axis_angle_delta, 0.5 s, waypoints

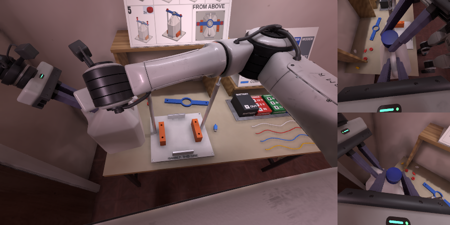R 497 125 311, 70 31 -65, 41 -91 0, 50. L 488 186 274, 4 -58 -82, -100 -7 0, 19. Base. Head -11 52. Camera 144 -15 613, 61 -12 -78, -20 -98 0

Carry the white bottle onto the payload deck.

right position: 0.0 -0.1 1.8; rotation: -0.04 -0.06 -1.00 0.5; gripper: 4.0
left position: -0.1 0.0 1.4; rotation: 0.98 0.07 -0.17 0.4; gripper: 0.0
base: 0.0 0.0 0.0
